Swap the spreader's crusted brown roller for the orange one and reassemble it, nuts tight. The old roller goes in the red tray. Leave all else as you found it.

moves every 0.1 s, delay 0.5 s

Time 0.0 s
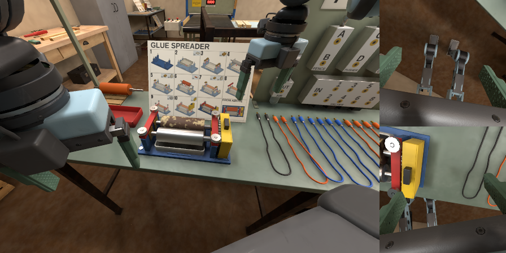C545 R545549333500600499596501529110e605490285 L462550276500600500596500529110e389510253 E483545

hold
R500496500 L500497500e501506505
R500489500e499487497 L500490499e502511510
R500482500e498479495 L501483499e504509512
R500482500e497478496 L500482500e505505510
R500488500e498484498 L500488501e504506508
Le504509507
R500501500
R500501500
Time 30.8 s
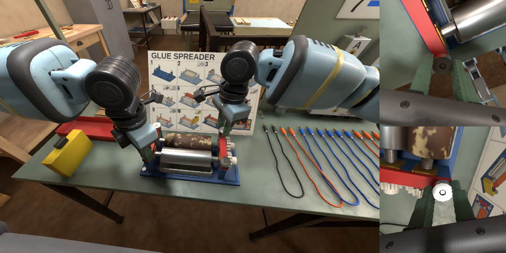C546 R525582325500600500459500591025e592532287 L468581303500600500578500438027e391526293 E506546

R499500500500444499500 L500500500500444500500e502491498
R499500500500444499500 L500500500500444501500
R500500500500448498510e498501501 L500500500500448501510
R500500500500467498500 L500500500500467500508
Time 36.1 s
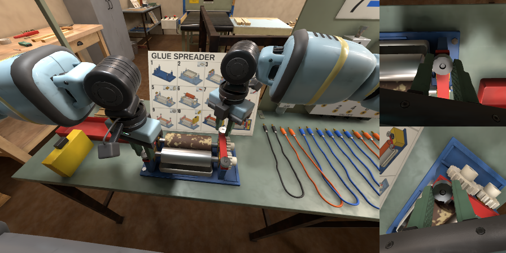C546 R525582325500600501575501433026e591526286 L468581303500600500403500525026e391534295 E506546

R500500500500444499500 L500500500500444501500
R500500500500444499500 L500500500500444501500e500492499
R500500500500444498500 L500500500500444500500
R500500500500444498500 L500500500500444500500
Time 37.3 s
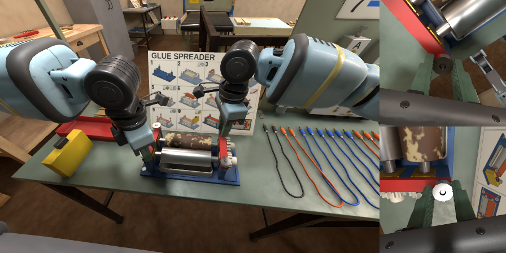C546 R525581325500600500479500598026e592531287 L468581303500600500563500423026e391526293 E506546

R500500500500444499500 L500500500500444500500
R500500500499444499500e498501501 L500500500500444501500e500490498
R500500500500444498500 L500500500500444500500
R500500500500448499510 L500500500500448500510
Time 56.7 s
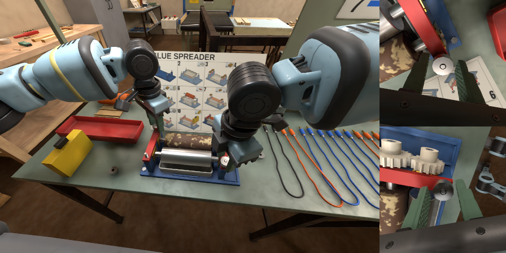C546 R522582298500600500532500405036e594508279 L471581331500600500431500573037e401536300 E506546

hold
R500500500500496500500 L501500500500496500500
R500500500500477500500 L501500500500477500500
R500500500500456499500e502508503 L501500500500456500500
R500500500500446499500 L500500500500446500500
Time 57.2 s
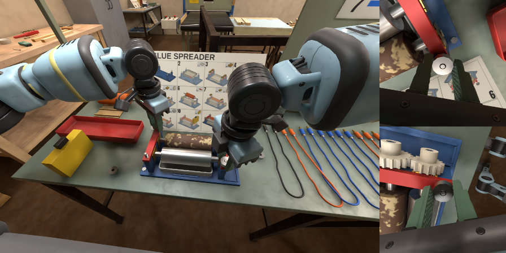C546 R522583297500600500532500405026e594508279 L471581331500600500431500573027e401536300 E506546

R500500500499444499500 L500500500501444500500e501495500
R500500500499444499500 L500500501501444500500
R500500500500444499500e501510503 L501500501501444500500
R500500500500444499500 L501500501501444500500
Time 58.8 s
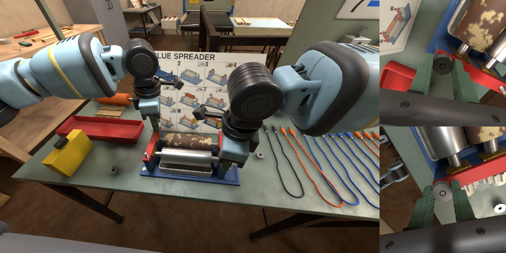C546 R522582297500600500518500598025e598523283 L471581331500600499526499403027e401533300 E506546

R499500500499445499500e499506502 L500500501501444500500e501495500
R499500500499444499500 L500500501501444500500
R499500500500444499500 L500500501501445500500
R499500500500444499500e498504502 L500500501501444500500e500494500
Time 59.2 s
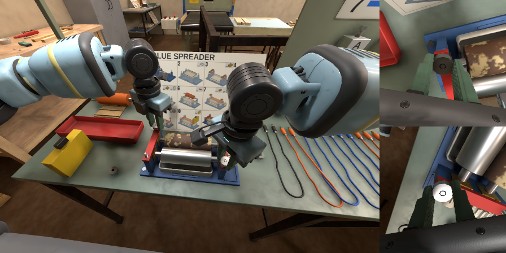C546 R522582298500600500439500579025e598526283 L471581331500600499589499454027e401532300 E506546

R499500500500444499500 L501500501501444501500
R499500500500444499500 L500500501501444501500
R499500500500448499510e498503502 L500500501501448500510e500494500
R499500500500467499500 L500500501501467500508
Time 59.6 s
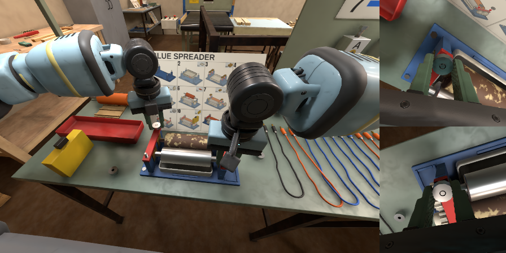C546 R522582298500600500400500508025e598529284 L471581331500600499594500535027e401530299 E506546

R499500500500488499500
R500500500 L500500500500498500500
hold
hold
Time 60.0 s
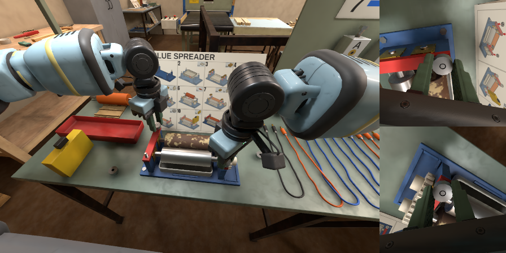C546 R522582298499600500427499431025e598532284 L471581331500600500537500593027e401528299 E506546

hold
R500500500500523500500 L500500500500523500500
R500500500501546500500 L500500500500547500500
R500500500501555500500e501492499 L500500500500556500500e500504502
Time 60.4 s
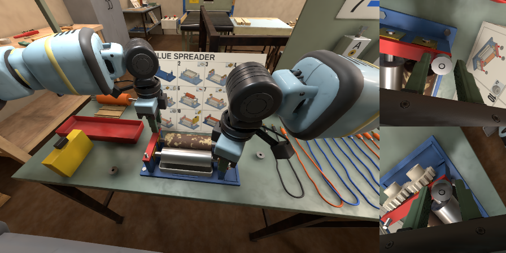C546 R522582297500600500451500413035e598532285 L471581331500600500508500600035e401527299 E506546

R500500500500556501500 L500500500499555500500
R500500500500557501500 L500500499499556500500
R501501500500556501500e500493499 L500501500500556500500e500503501
R500500500500555500500 L500500500500555500500
R500499500500555500500 L500499500500555500500
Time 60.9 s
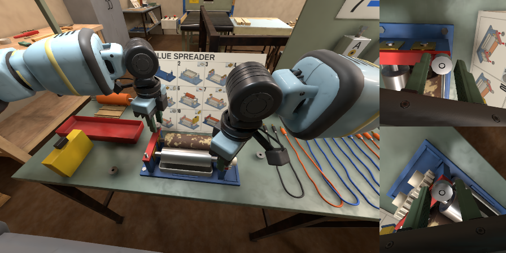C546 R522582297500600500424500434035e597532285 L471581331500600500541500591035e401528299 E506546

R500500500501556500500e500492499 L500500500500556500500e500503501
R500500500501556501500 L500501500499556501500
R500499500500555501500e500492498 L500500500499556501500
R500500500500556501500 L500500500500556500500
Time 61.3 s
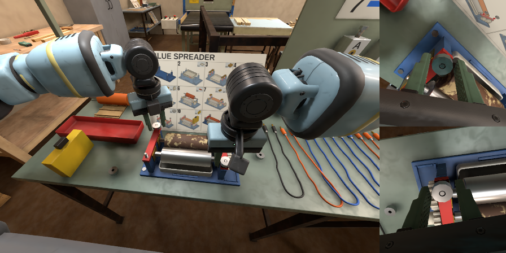C546 R522582297500600500401500513035e598529284 L471581331500600500595500531035e401530299 E506546

R500500500500556500500e499490498 L500500500500556500500e499500499
R500500500500556500500 L500500500500556500500
R500500500501556501500 L500500500499556500500
R500501500500555501500e499492498 L500501500499555500500
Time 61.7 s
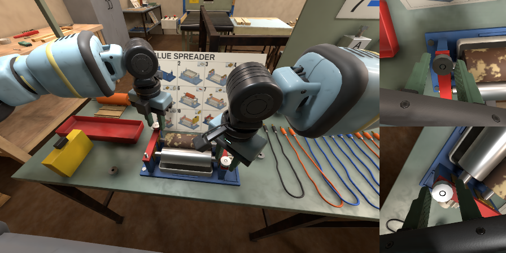C546 R522582297500600500442500582035e598526283 L471581331500600500587500450035e401531300 E506546

R500500500500556501500 L500499500500556500500
R500499500500556500500e498489498 L500500500500556500500e500501501
R500500500500556500500 L500500500500556500500
R500500500501555501500e499490497 L500500500500555500500
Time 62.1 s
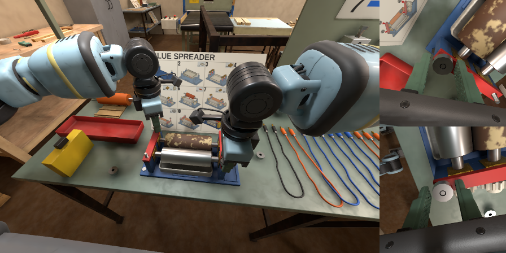C546 R522582298500600500523500597035e597522283 L471581331500600501521501402035e401533300 E506546

R500500500501555501500 L500500500499555500500
R500499500500556501500e498489497 L500500500499556501500e501501501
R500500500500556501500 L500500500500556500500
R501500500500556500500e498487496 L500500500500556500500
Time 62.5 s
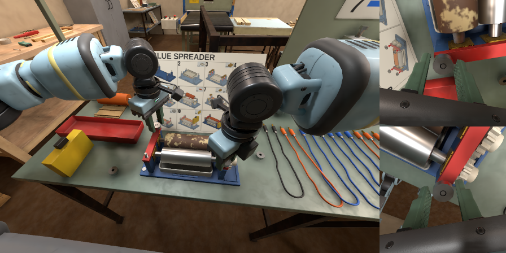C546 R522582297500600500588500548035e597518282 L471581331500600500441500419035e401534300 E506546

R500500500500556501500 L500500500500556500500
R500499500501552501500 L500500500500552500500e500501500
R500500500500533500500 L500501500499533500500
L500500500
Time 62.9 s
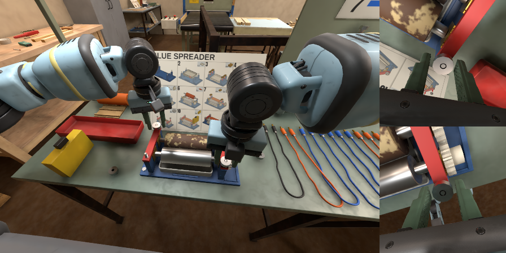C546 R522582297500600500595500468035e596514281 L471581331500600500401500489035e401536300 E506546

hold
R500500500500500500465 L500500500500500500465
hold
hold
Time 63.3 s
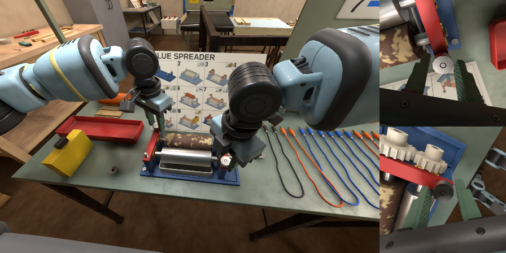C546 R522582297500600500541500409035e595509279 L471581331500600501424500565035e401537300 E506546

hold
R500500500500496500500 L500500500500496500500
R500500500500476500500 L500500500501476500500
R500500500500456500500e503508502 L500500500501456500500e499497500
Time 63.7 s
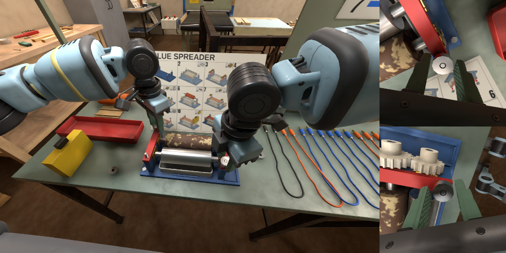C546 R522582298500600500531500405035e594509279 L471581331500600500431500573027e401537300 E506546

R500500500500447500500 L500500500501447500500
R500500500500445500500 L500500500501445500500
R500500500500444499500e502510503 L500500500501444500500e500496499
R500500500500444499500 L500500500501444501500
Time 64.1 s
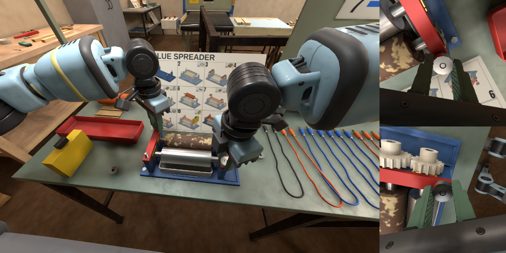C546 R522582298500600500533500406026e594509279 L471581331500600500430500571025e401537300 E506546

R500500500499444499500 L500500500501444501500
R500500500499444499500e500508503 L501500500500445500500e500496500
R500500500500444499500 L501500500500444500500
R500500500500444499500 L501500500500444500500
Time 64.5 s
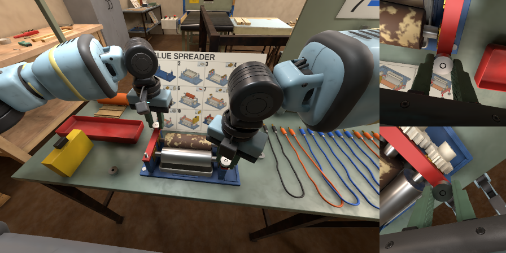C546 R522582297500600500588500453026e596513280 L471581331500600500400500506025e401536300 E506546

R500500500500444499500e499508503 L501500500501444500500e502496501
R500500500500444499500 L501500500501444500500
R500500500500445499500 L501500500501444500500
R500500500500445499500e500506502 L501500501501444500500e500496500
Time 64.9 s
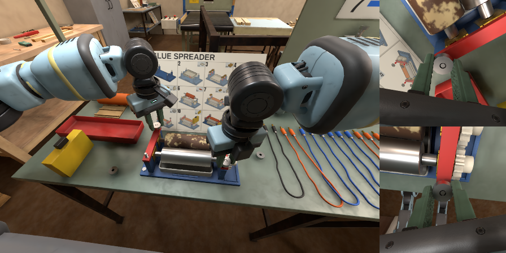C546 R522582297500600500594501534026e597518281 L471581331500600500429500430025e401535300 E506546

R500500500500444499500 L501500501501445500500
R500500500500444500500 L501500501501445500500e499496499
R500500500500444500500 L501500501501444500500
R499500500500444499500e500506501 L501500501501444500500e500494499
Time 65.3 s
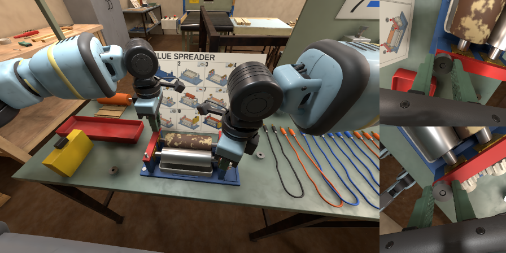C546 R522582298500600500538501593026e598522283 L471581331500600500505500400025e401533300 E506546

R499500500500445499500 L501500501502444500500
R499500500499445499500 L500500501502444501500
R499500500499444499500e499506501 L500500501501444501500e500495501
R499500500499444499500 L500500501501445500500
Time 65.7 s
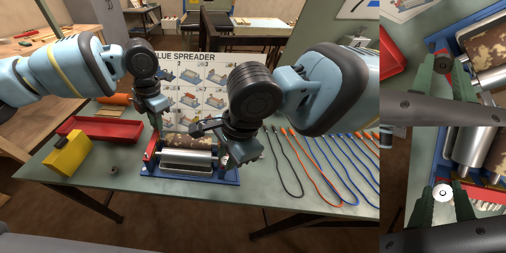C546 R522582298500600500457500590026e598525283 L471581331500600499577500436025e401532300 E506546

R499500500500444499500 L500500501501444501500e502495500
R499500500500444499500 L500500501501444501500
R499500500500444499500e499504501 L500500501501444500500e502494499
R499500500500447499510 L500500501501447500510
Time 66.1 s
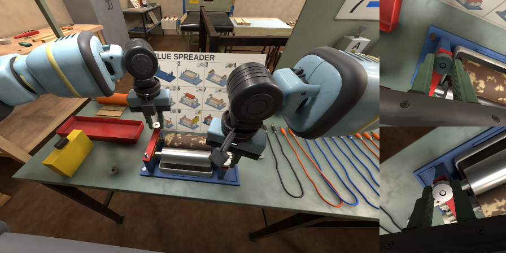C546 R522582298500600500404500528026e598529284 L471581331500600500599500515025e401531299 E506546

R499500500500467500509 L500500501501467500500
R500501500500488500500
hold
L500499500500500500500
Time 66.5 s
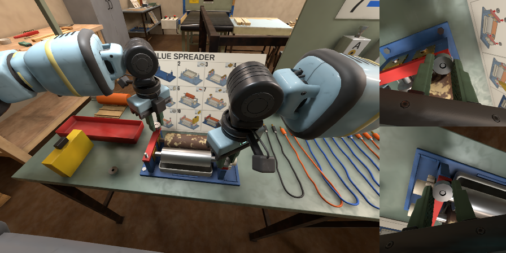C546 R522582298500600500414500448026e598532284 L471581331500600500555500583025e401529299 E506546

hold
hold
hold
R500499500500523500500e499496500 L500500500500523500500
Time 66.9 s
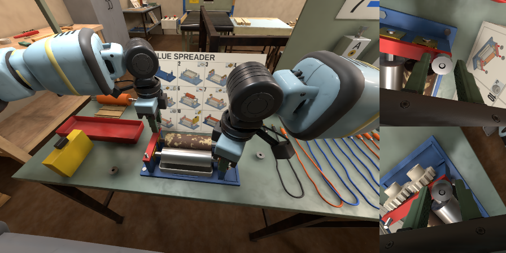C546 R522582298500600500451500413035e598533285 L471581331500600500508500600035e401528299 E506546

R500499500500546500500 L500500500500547500500e499503500
R500500500500555500500 L499501500499555500500
R500500500501556501500e500492499 L500500500499556500500e500501501
R500500500501556501500 L500501500500556501500
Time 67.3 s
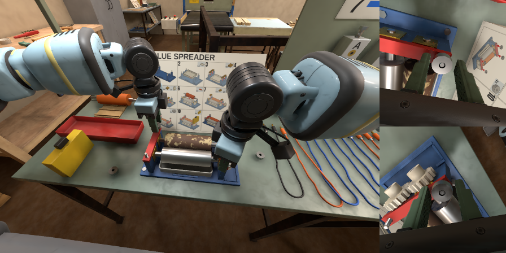C546 R522582297500600500450500413035e598533285 L471581331500600500508500600035e401528299 E506546

R500500500500556501500 L500499500500556500500
R500500500500556500500e499492499 L500500499499555500500
R500500500500556500500 L500501500499556500500
R500500500500555501500e500491498 L500500500500556500500e499502500
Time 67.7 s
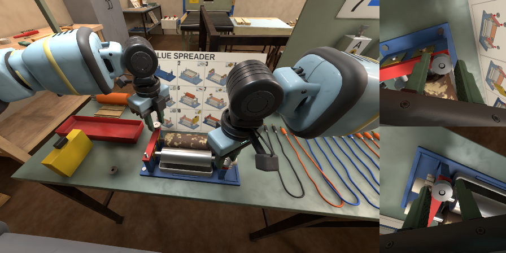C546 R522582297500600500408500461035e598531284 L471580331500600500567500575035e401528299 E506546

R501500500500556501500 L500500500500556500500
R500499500501556500500 L500499500500556500500
R500500500500556500500e499492499 L500501500499555501500e501502501
R500500500500555501500 L500501500500555501500
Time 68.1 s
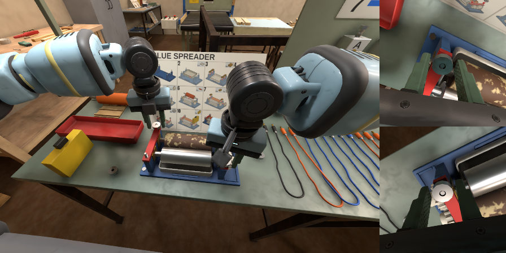C546 R522582297500600500409500542035e598528284 L471580331500600500600500500035e401530299 E506546

R500500500500556501500e500492498 L501500500500556500500
R500501500500556500500 L500500500499556500500
R500499501501556500500e498490498 L500500500499556500500
R500500500501556501500 L500500500500556500500e499503500
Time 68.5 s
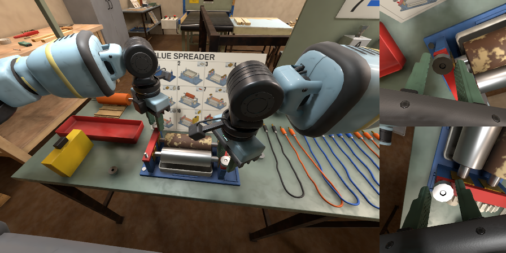C546 R522582297500600500471500596035e597525283 L471580331500600500567500426035e401532300 E506546

R500500500500555501500e499489497 L500500500500556500500
R500500500500555501500 L500499500500555500500
R500499500500556501500 L500500500499556500500
R500500499500556501500e498490497 L500501500499556500500e500501500
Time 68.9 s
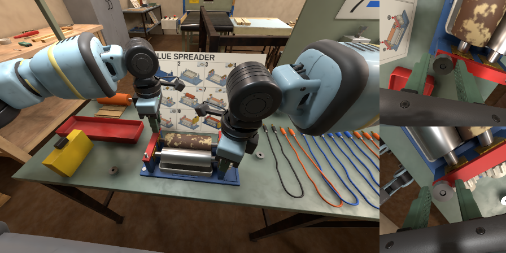C546 R522582298500600500552500586035e597522283 L471581331500600500490500401035e401534300 E506546

R500500500500556500500 L500500500500556500500
R500500500500555500500 L500499500500555500500
R500500500501555501500e497488496 L500501500500555500500
R500500500501556501500 L500500500500556500500
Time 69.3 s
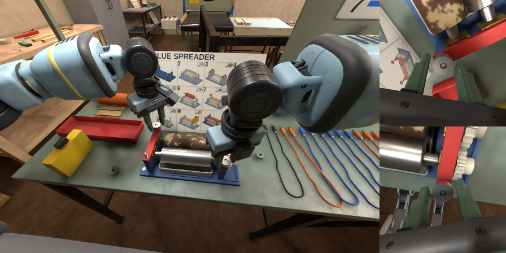C546 R522582298500600500598500520035e596517281 L471580331500600500419500441035e401535300 E506546

R500500500500552500500 L500500500499552500500e500500500
R500500500500532500500 L500500500499532500500
R501500501500512500500 L500500500500512500500
hold
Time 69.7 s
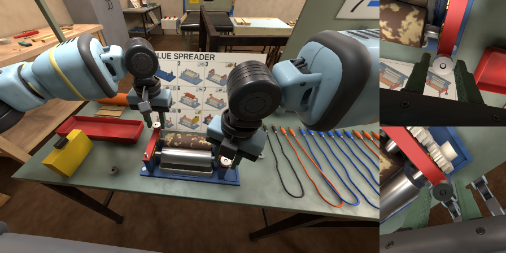C546 R522582297500600500580500440035e596513280 L471580331500600500402500520035e401536300 E506546

R500500500500500500465 L500500500500499500465
L500500500500499500500
hold
hold
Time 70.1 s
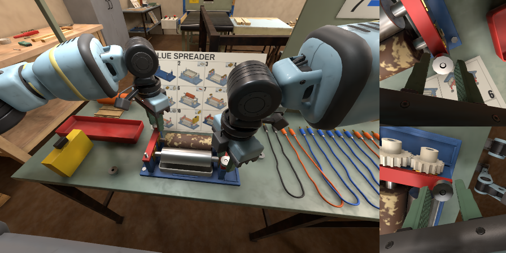C546 R522582297500600500532500405035e594508279 L471580331500600500431500572035e401536300 E506546

R499500500500496500500 L500500500500496500500
R499500500500476500500e502503501 L500500500500477500500
R499500500500455500500 L500500500501456500500
R499500500500446500500 L500500500501447500500
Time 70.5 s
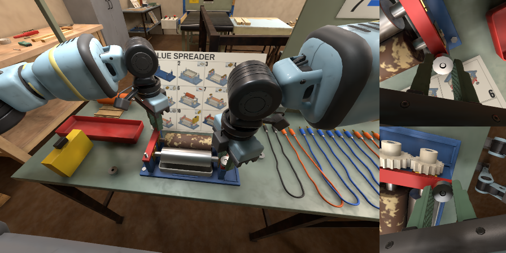C546 R522582297500600500531500405027e594508279 L471580331500600500431500572026e401536300 E506546

R499500500500444500500e503510503 L500500500501445500500e500496500
R499500500500444499500 L500500500500444500500
R499500500499444499500 L500500500500444500500
R500500500499443499500e502510503 L500500500501444500500e500496500
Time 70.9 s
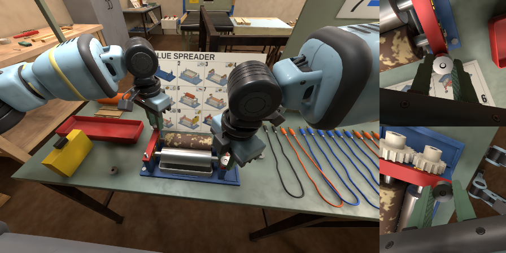C546 R522582297500600500553500415027e594509279 L471580331500600500416500554026e401536300 E506546

R500500499499444499500 L500500500501444500500
R500500499500444499500 L501500500501444500500
R500500499500444499500e500508503 L501500500501444500500e500496501
R500500500500444498500 L501500500501445500500
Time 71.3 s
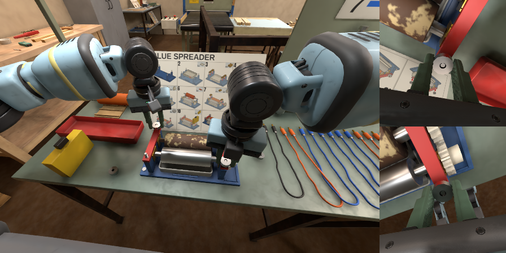C546 R522582298500600501598500482027e596514281 L471581331500600500403500474026e401536300 E506546

R500500500500444498500 L501500500501444499500
R500500500500444499500e499507502 L501500500501444499500e500495499
R500500500500444499500 L501500501501444500500
R500500500500444499500 L501500501501444500500
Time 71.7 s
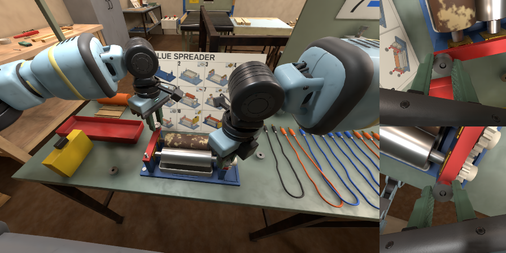C546 R522582298499600500579501561027e597519282 L471581331499600500454500411026e401535300 E506546

R500500500500444499500e500506502 L501500501501444500500e500496500
R500500500500444499500 L500500501501444500500
R500500500500445499500 L500500501501444500500
R500500500500444499500e501505501 L500500501501444500500e499495499
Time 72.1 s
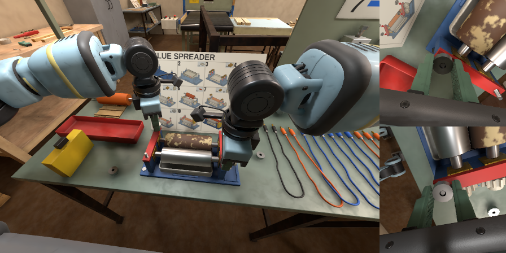C546 R522582297500600500508500600027e598523283 L471580331500600500535500406026e401533300 E506546

R500500500500444499500 L500500501501444501500
R500500500499444499500 L500500501501444501500
R500500500499444499500 L500500501501444500500e501495500
R499500500500444499500 L500500501501444500500
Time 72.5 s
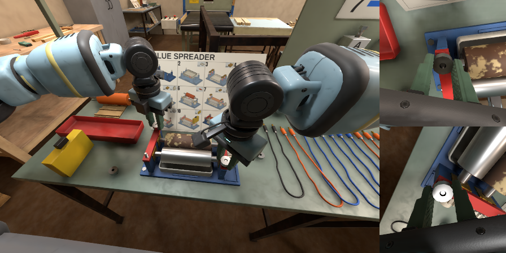C546 R522582297500600500431500573027e598526283 L471580331500600500593500463026e401531300 E506546

R499500500500444499500e498503502 L500500501501444500500e500493500
R499500500500444499500 L500500501501444500500
R499500500500448499510 L500500501501448500510
R499500500500468499508 L500500501501468500509
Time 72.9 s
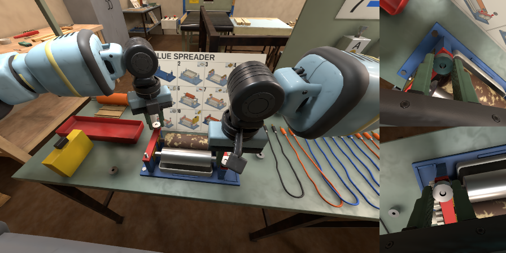C546 R522582297500600500400500497027e598529284 L471580331500600500589500545026e401530299 E506546

R499500500500488499500
L500500500500498500500
hold
hold
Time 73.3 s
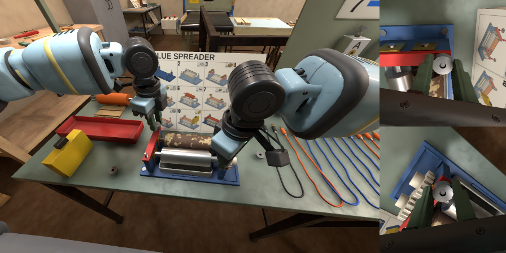C546 R522582297499600500435500424027e598532284 L471580331500600500527500596027e401528299 E506546

R500500500500524500500e500495499 L500500500500524500500e499499498
R500500500500547500500 L500500500500547500500
R500500501501555501500 L500500500500555500500
R501501500501555501500e500494499 L500501500499555500500e499504501
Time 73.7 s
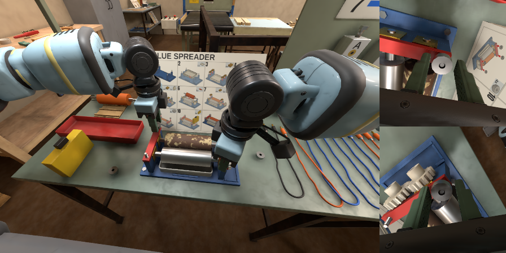C546 R522582297500600500451500413035e597533285 L471580331500600500508500600035e401528299 E506546

R501500500500555500500 L499500500499555500500
R500499500500556500500e500491499 L500499499500556500500
R500499500500556501500 L500500500500556500500
R500500500500556501500e500491498 L500500500500556500500
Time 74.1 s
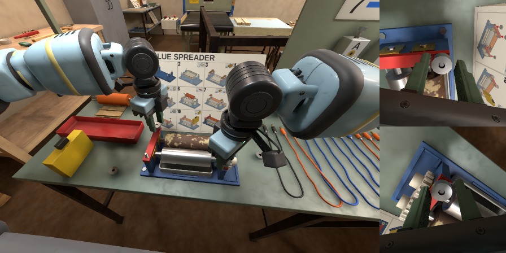C546 R522582298500600500418500443035e597532285 L471581332500600500550500586035e401528299 E506546

R500501500500556501500 L500501500499555501500
R500500500500555500500 L500500500499555501500e501503501
R500500500500555500500e499493499 L500500500500556500500
R500499500500556500500 L500499500500556500500
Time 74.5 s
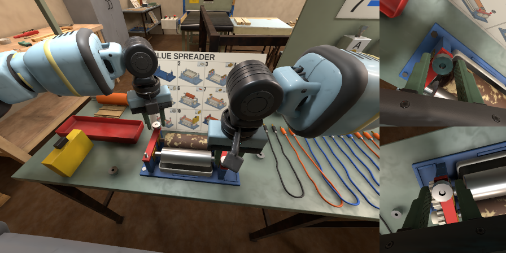C546 R522582298500600500403500523035e598529284 L471580331500600500598500521035e401530299 E506546

R500499500501556500500e499489498 L500499500499556500500
R500501500501555501500 L500502500499555500500
R500500500500555501500 L500500500500555500500
R501500500500556501500e499491498 L500500500500556500500e499501501
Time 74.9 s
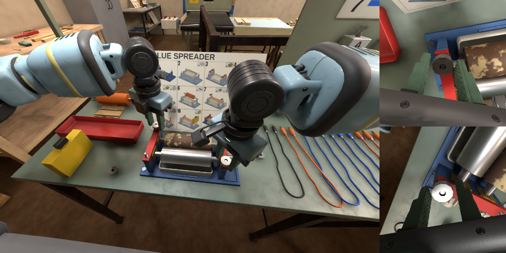C546 R522581297500600500451500587035e598525283 L471580331500600500581500441035e401531299 E506546

R500500500500556500500 L501500500500556500500
R500500500500556500500e498490498 L500500500500556500500
R500500500501556501500 L500500500499556500500
R500500500501556501500e499490497 L500500500499556500500
